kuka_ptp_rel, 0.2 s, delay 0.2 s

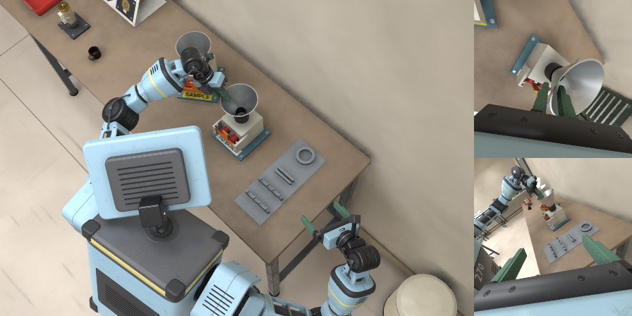R joints 44 47 25 116 -69 93 -14, 423 -332 1145, 37 85 -37, 84 -47 -25, 110. L joints 109 33 -64 69 -84 90 49, 629 185 1082, 11 -45 -89, 19 -87 46, 18. Torso joints 439. Base. Camera -82 -522 2701, 30 30 -91, 57 -82 -8

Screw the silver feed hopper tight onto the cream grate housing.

R: PTP_REL {A1 -0.02, A2 0.00, A3 0.05, A4 0.03, A5 0.03, A6 0.01, A7 0.01}
L: PTP_REL {A1 0.77, A2 0.15, A3 0.32, A4 -0.23, A5 0.53, A6 1.06, A7 -0.45}
